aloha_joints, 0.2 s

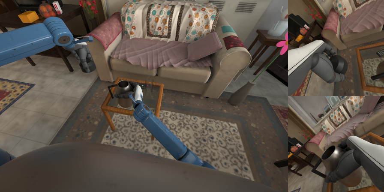R joints 19 4 -56 99 -25 -41 123, 672 289 145, 33 90 -30, 94 -34 -1, 133, tips 22 -9 176, 30 142 178, 6 147 178, -18 147 173, -40 146 147. L joints 81 79 -78 117 57 -77 66, 679 510 320, 0 0 -100, -90 -43 0, 83, tips 21 -13 177, 30 -117 178, 6 -118 178, -18 -112 172, -39 -127 155. Torso joints 99. Camera 131 21 763, 63 14 -76, 22 -98 0
[1.421, 1.385, -1.365, 2.042, 0.986, -1.345, 1.145, 0.61, 0.021, -0.013, 0.177, 0.030, -0.117, 0.178, 0.006, -0.118, 0.178, -0.018, -0.112, 0.172, -0.039, -0.127, 0.155, 0.339, 0.064, -0.977, 1.721, -0.440, -0.708, 2.145, 0.97, 0.022, -0.009, 0.176, 0.030, 0.142, 0.178, 0.006, 0.147, 0.178, -0.018, 0.147, 0.173, -0.040, 0.146, 0.147, 0.099]

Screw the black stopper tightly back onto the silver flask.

[1.410, 1.347, -1.360, 2.077, 0.962, -1.384, 1.204, 0.50, 0.024, -0.048, 0.172, 0.029, -0.097, 0.176, 0.007, -0.106, 0.176, -0.018, -0.112, 0.172, -0.039, -0.127, 0.155, 0.339, 0.065, -0.977, 1.721, -0.439, -0.707, 2.145, 0.91, 0.022, -0.003, 0.176, 0.030, 0.138, 0.178, 0.006, 0.141, 0.178, -0.018, 0.144, 0.173, -0.040, 0.144, 0.148, 0.099]
